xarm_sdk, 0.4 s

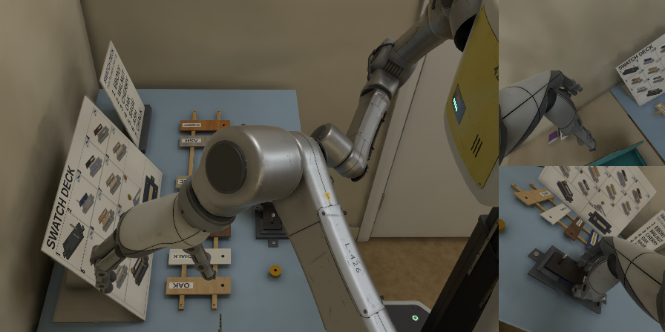R 431 -173 27, 4 -5 -100, 100 -1 4, 38, tips 14 24 134, 26 77 135, 7 78 135, -11 46 60. L 617 301 478, 0 0 -100, -100 0 0, 104, tips 9 10 133, 25 -112 135, 6 -113 135, -11 -113 131. Base. Camera 527 689 1076, -3 -69 -73, -100 2 2
right.set_servo_cartesian([431.0, -173.0, 27.4, 177.9, 3.0, 89.3])
right.set_gripper_position(309)
right.move_thumb(14.1, 23.5, 133.8)
right.move_index(25.7, 77.3, 135.2)
right.move_middle(7.1, 77.5, 135.4)
right.move_ring(-10.9, 46.2, 60.2)
left.set_servo_cartesian([617.4, 300.6, 478.4, 179.9, -0.1, -90.0])
left.set_gripper_position(850)
left.move_thumb(8.8, 10.0, 133.1)
left.move_index(24.9, -112.4, 134.9)
left.move_middle(6.5, -112.6, 135.3)
left.move_ring(-11.3, -113.3, 131.3)
base.move(0.0, 0.0, 0.0)

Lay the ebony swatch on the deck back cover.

right.set_servo_cartesian([429.6, -172.9, 26.2, 177.9, 3.0, 90.8])
right.set_gripper_position(188)
right.move_thumb(12.1, 34.6, 132.0)
right.move_index(24.7, 72.1, 134.4)
right.move_middle(6.9, 72.3, 134.1)
right.move_ring(-10.9, 45.6, 60.3)
left.set_servo_cartesian([617.3, 300.5, 478.6, 179.9, -0.1, -90.0])
